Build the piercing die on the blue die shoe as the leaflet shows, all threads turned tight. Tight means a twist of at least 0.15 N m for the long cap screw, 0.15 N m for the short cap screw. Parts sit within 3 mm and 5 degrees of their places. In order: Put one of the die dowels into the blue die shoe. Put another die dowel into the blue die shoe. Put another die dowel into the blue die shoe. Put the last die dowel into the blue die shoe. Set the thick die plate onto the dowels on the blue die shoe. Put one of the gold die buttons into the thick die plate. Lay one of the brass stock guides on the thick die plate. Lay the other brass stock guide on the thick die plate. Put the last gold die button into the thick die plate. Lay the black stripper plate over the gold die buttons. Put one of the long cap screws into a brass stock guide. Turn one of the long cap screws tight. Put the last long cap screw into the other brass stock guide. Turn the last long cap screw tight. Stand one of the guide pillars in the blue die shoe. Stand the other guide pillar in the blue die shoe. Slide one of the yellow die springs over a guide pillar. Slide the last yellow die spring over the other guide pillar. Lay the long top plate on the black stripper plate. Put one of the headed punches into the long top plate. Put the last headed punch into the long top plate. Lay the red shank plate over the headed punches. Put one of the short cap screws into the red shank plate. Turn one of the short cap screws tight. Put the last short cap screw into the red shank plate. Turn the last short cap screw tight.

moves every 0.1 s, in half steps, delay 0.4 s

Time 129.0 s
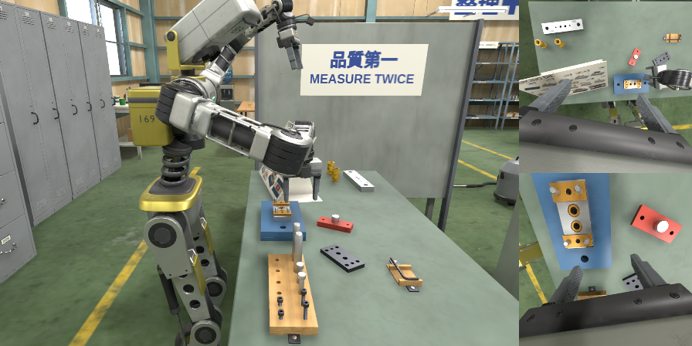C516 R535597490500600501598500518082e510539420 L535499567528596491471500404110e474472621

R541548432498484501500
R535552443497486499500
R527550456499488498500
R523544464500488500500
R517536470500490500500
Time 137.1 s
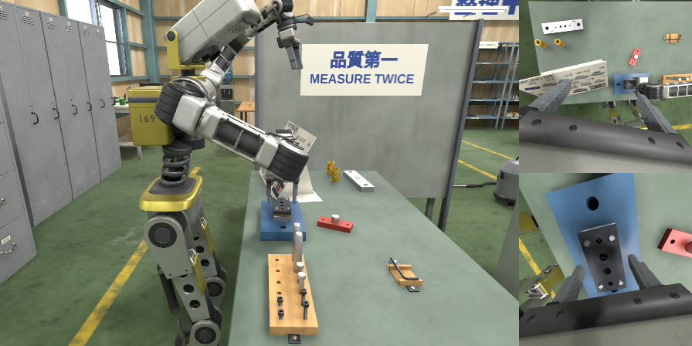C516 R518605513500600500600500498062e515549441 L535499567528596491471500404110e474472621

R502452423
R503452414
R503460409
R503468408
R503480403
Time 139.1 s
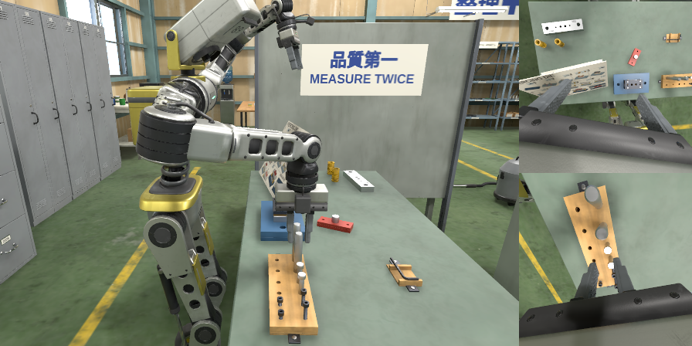C516 R521595418500600500600500498027e459523385 L535499567528596491471500404110e474472621

R500526466
R501518474
R502510487
hold
hold
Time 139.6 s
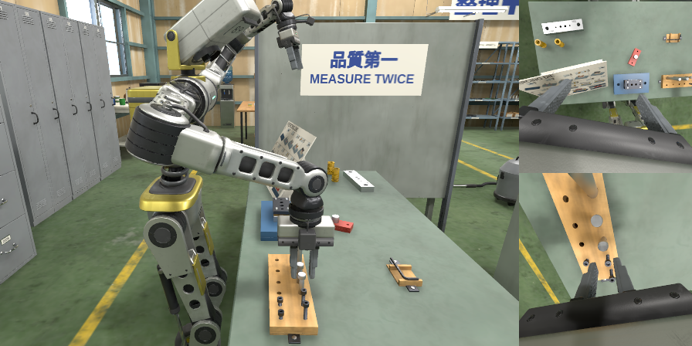C516 R521606404500600500600500498027e458524384 L535499567528596491471500404110e474472621

hold
R500500500
R500508500
R501520502
R501526502
R501524502
R500516500
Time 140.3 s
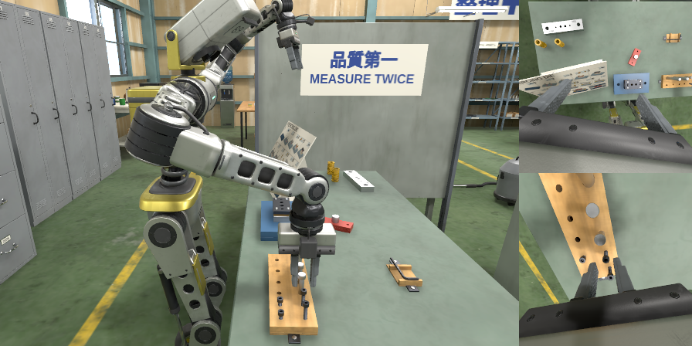C516 R522607402500600500600500498027e458524384 L535499567528596491471500404110e474472621

hold
hold
R501500502500500500473
hold
R500500500
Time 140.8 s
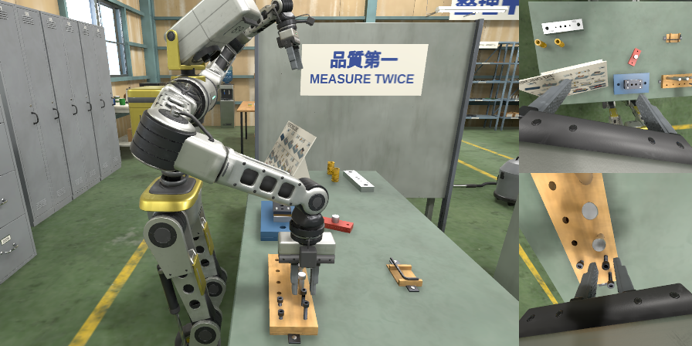C516 R522613403500600500600500497027e459526385 L535499567528596491471500404110e474472621

hold
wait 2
R500492500
R500482500
R500470500
R500460500500498500500
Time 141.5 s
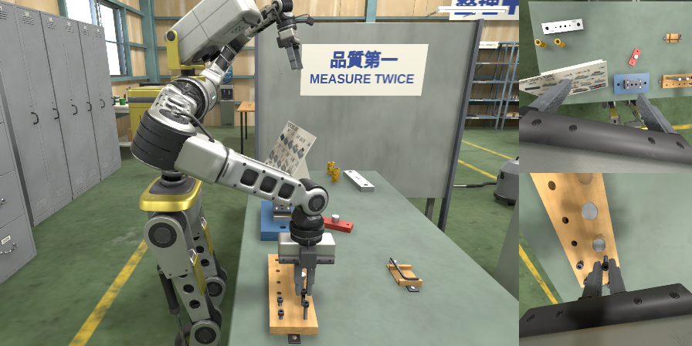C516 R522613403500600500600500497012e460526385 L535499567528596491471500404110e474472621

R500450500501492502500
R499442504501484502500
R496436518500476500500
R491438539500472500500
R485454565500470500500
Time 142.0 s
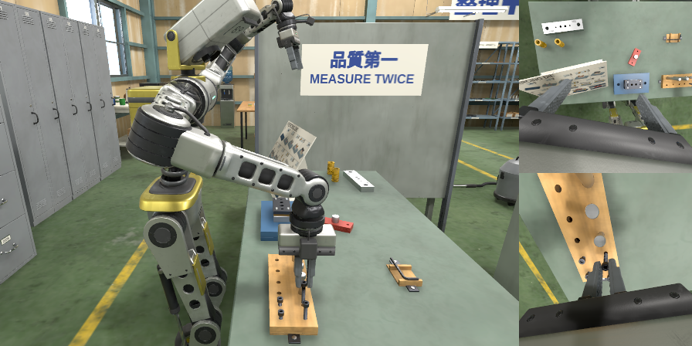C516 R522605403500600500600500499012e457523384 L535499567528596491471500404110e474472621

R480474586500468500500
R478488597501466502500
R477498600501466502500
R477502600500466500500
R476500598500468500500e553520511
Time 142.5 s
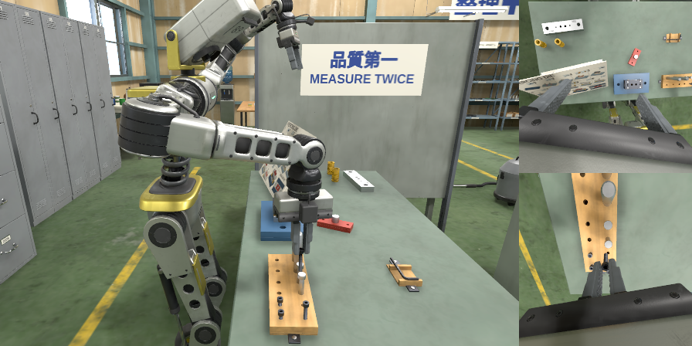C516 R519590414500600500597500524012e456521384 L535499567528596491471500404110e474472621

R476500598501468502500e563520516
R478500599503466501500e573526527
R482502602502466499500e583532536
R485500601500466500500
R496500601500466500500
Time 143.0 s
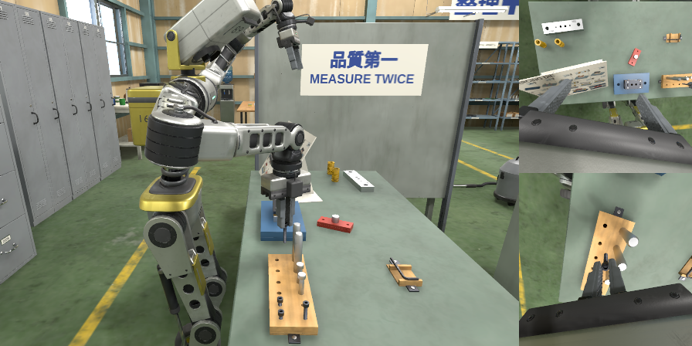C516 R513589441500600499585501553012e469527387 L535499567528596492471500404110e474472621

R502500601501466502500
R509500601503468501500
R513500602502468499500
R517500600500466500500
R517500600500466500500
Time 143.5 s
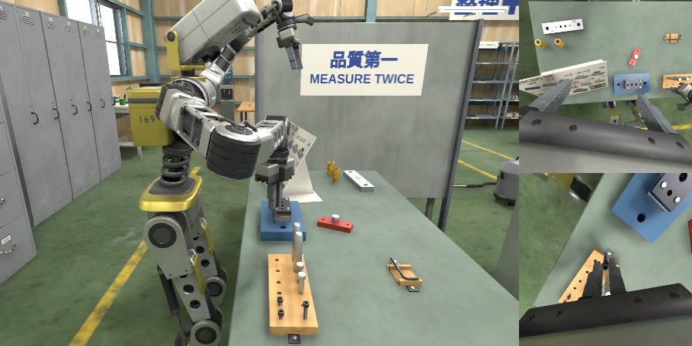C516 R510590469499600499563501578012e495536402 L535499567528596492471500404110e474472621

R517500600502466499500
R518500596502468499500
R516500586502472499500
R513502576502474499500
R510502562502478499500
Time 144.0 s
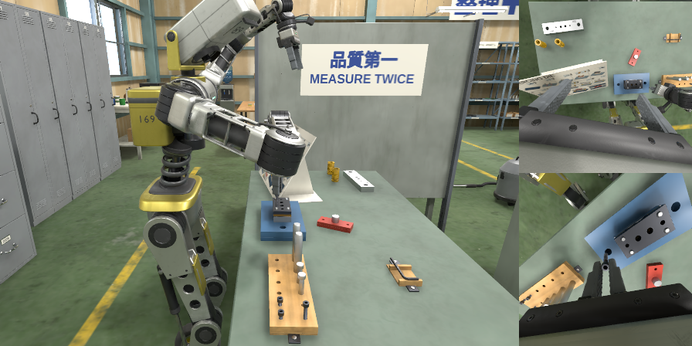C516 R514590497499600499535501594012e514541428 L535499567528596492471500404110e474472621

R508504550502484499500
R508508540502488499500
R506510530500488500500
R504512518500490500500
R501514508500494500500
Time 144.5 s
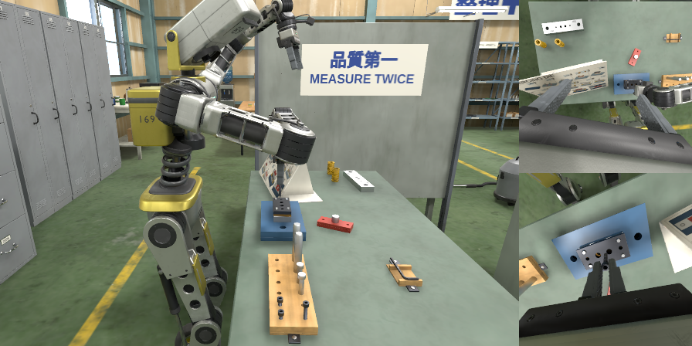C516 R518590518499600500511501599012e520540447 L535499567528596492471500404110e474472621

R501510502
hold
R500500500
hold
hold
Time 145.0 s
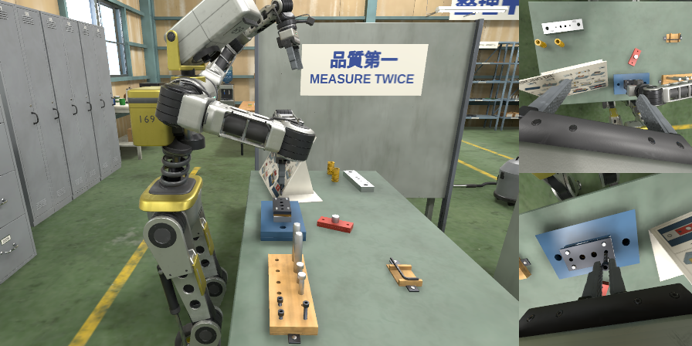C516 R519593524499600500503501600012e520541452 L535499567528596492471500404110e474472621

R498504501501500497500
R498510501
R499512498
R500512500
R500512500
R500510500
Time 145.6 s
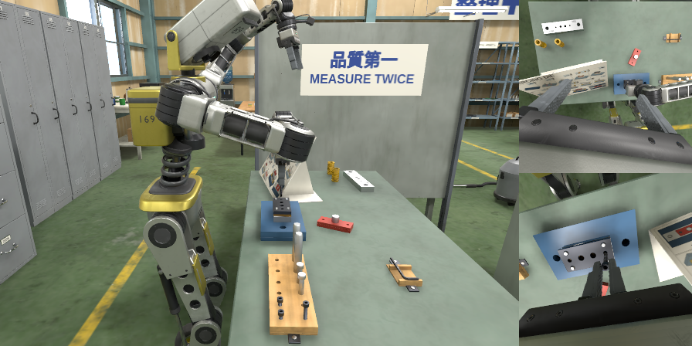C516 R518594524500600500503500600012e520542452 L535499567528596491471500404110e474472621

R500510500
R500512500
R500512500
R500510500
R500510500
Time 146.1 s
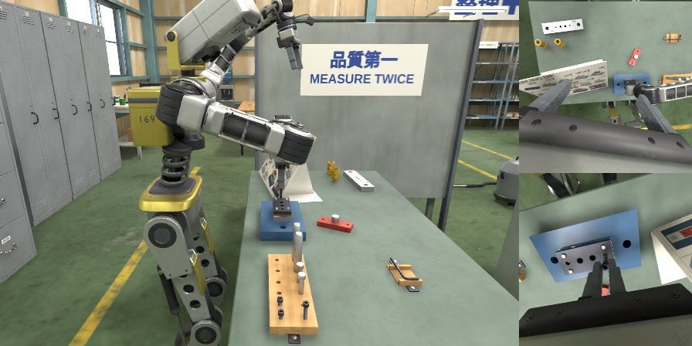C516 R518598524500600500503500600012e519543452 L535499567528596491471500404110e474472621

R500512500
R500512500
R500510500
R500510500
R500510500
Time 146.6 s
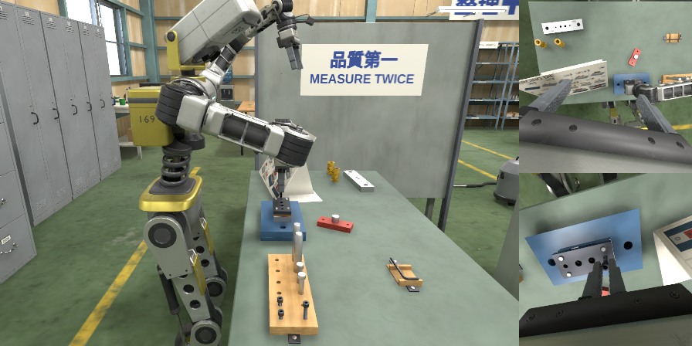C516 R519601524500600500503500600012e519545452 L535499567528596491471500404110e474472621

R500512500
R500512500
R500510500
R500510500
R500510500
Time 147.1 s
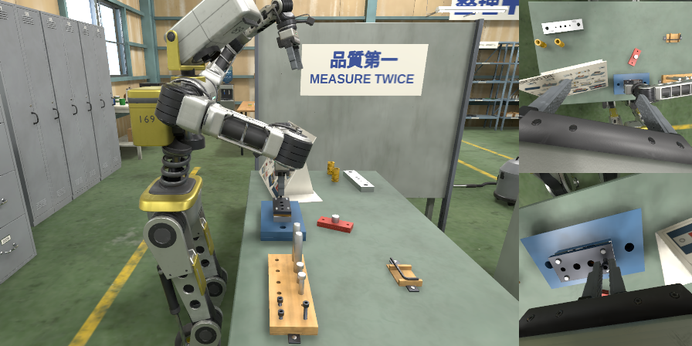C516 R518604524500600500503500600012e518546452 L535499567528596491471500404110e474472621

R500506500
hold
hold
R498502501500510500500
R498502501500526500500
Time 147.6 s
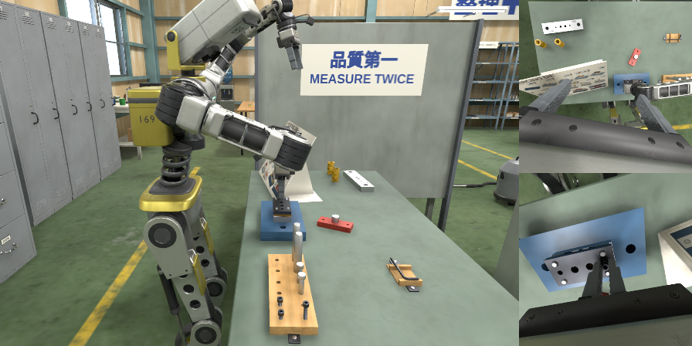C516 R519606524500600500503500600012e518547452 L535499567528596491471500404110e474472621

R498502501500558500500
R500502500500588500500
R500502500500602500500
R498502501500604500500
R498502501500604500500e483532500
R498502501500606500500
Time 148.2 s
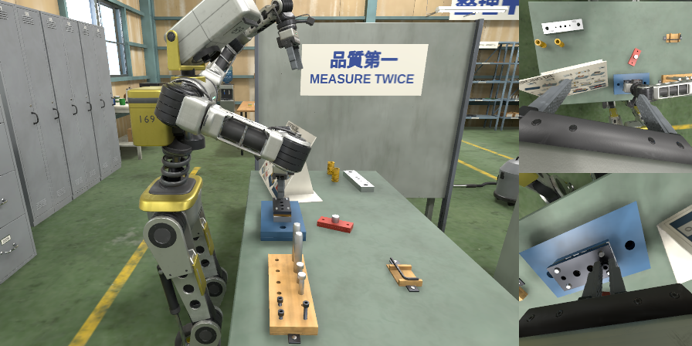C516 R519606524500600500534500594012e517550452 L535499567528596491471500404110e474472621

R498502501502606499500
R498502501502604499500
R498502501501604502500
R498502501501604502500
R497502499500604500500e490516502
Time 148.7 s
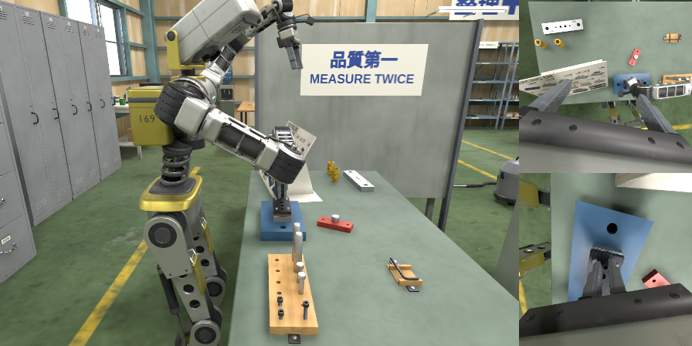C516 R519606524500600500597500524012e513557452 L535499567528596491471500404110e474472621

R497502499500604500500e498504501
R497502499501604502500e498504501
R498500501501604502500e498504501
R498500501500606500500e496504501
R498500501500604500500e500498500
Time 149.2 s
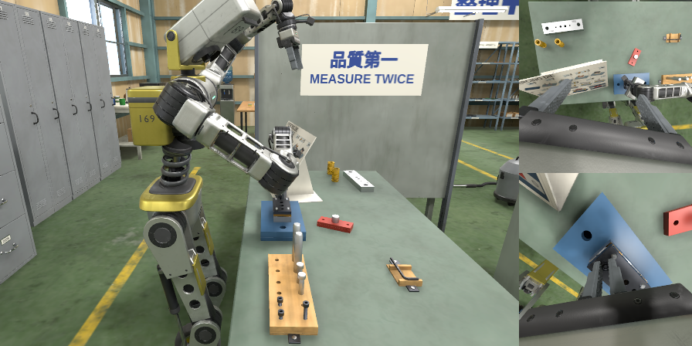C516 R519606524501600500574500433012e510562453 L535499567528596491471500404110e474472621

R498500501501602502500e500500500
R498500501501604502500e500500500
R498500501500604500500e502498499
R498500501500596500500e502498499
R498500501500560500500
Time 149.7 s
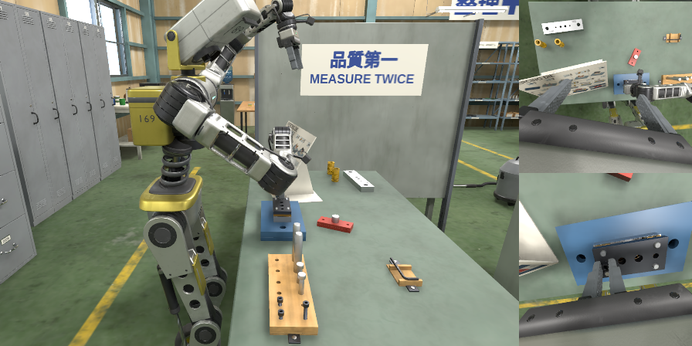C516 R519606524501600500484500401012e510562453 L535499567528596491471500404110e474472621

hold
hold
hold
R498500501501500502510
R498500501501500502506
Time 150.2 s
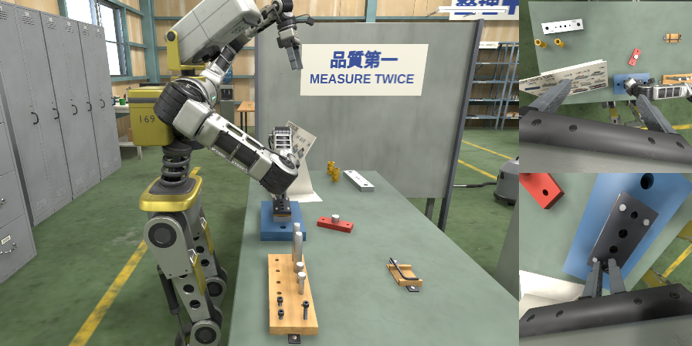C516 R519606524500600500420500439012e510562453 L535499567528596491471500404110e474472621

hold
hold
R502500499499474498500
R502500499499432498500
R500498500500402500500
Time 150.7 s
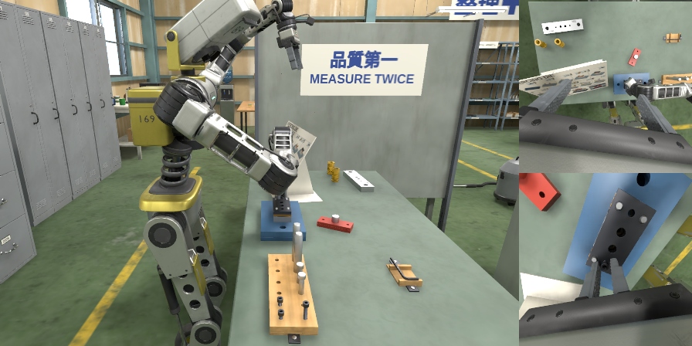C516 R518606524500600500420500440018e510563453 L535499567528596491471500404110e474472621

R500498500500392500500
R500500500500392500500
R500500500500392500500
R500498500500392500500
R500498500501394502500
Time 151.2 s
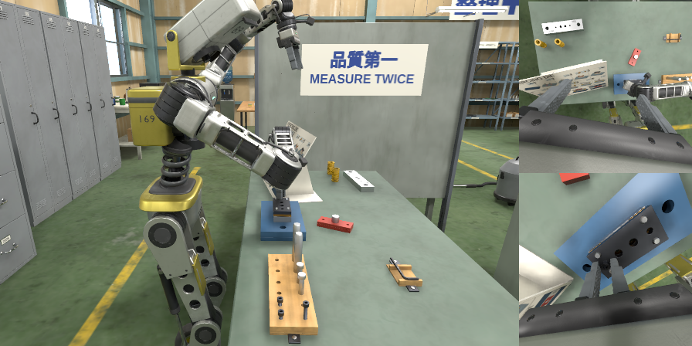C516 R518606524500600500473500404018e513557452 L535499567528596491471500404110e474472621

R500498500500394500500
R500500500500392500500
R500500500500392500500
R500498500500392500500
R500498500500392500500
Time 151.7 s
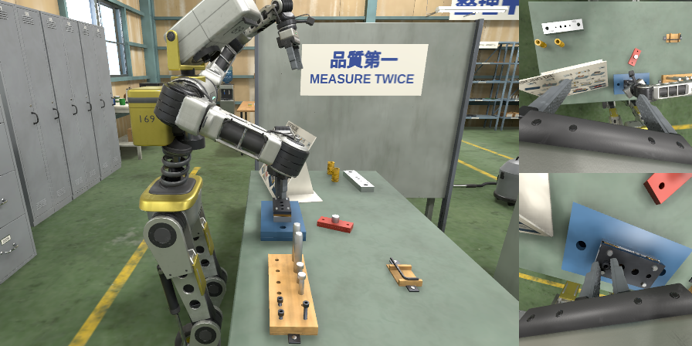C516 R519606524500600500568500427018e517549452 L535499567528596491471500404110e474472621

R500498500500392500500
R500498500500392500500
R500500500500392500500
R500500500500392500500
R500498500500392500500
